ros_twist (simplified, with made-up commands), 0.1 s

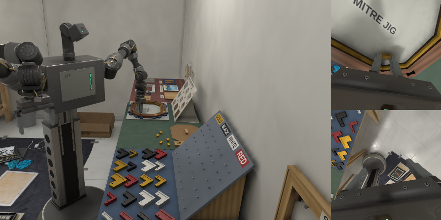R 449 -373 1172, 0 0 -100, 0 -100 0, 110. L -19 629 834, 0 0 -100, 92 -40 0, 23. Base. Camera 1445 -761 1643, -61 70 -37, 75 67 5

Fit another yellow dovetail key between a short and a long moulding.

right_twist: {linear: {x: 0.000, y: 0.000, z: 0.000}, angular: {x: 0.00, y: 0.00, z: 0.00}}
right_gripper: {position: 0.110}
left_twist: {linear: {x: -0.002, y: -0.003, z: -0.001}, angular: {x: 0.00, y: 0.00, z: 0.00}}
left_gripper: {position: 0.036}
cmd_vel: {linear: {x: 0.000, y: 0.000}, angular: {z: 0.00}}
